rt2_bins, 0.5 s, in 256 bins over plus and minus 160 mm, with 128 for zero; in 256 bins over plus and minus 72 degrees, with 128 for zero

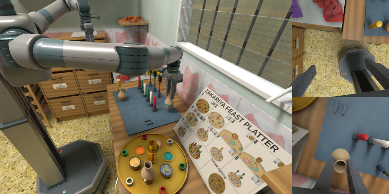R 704 -388 135, 1 0 -100, 2 100 0, 30. L 416 197 325, 0 0 -100, 0 -100 0, 128. Base. Camera 204 -938 633, 42 70 -57, 86 -51 0

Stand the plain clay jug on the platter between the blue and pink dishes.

0 74 58 135 128 128 155 255 128 128 128 128 128 128 0 128 128 128
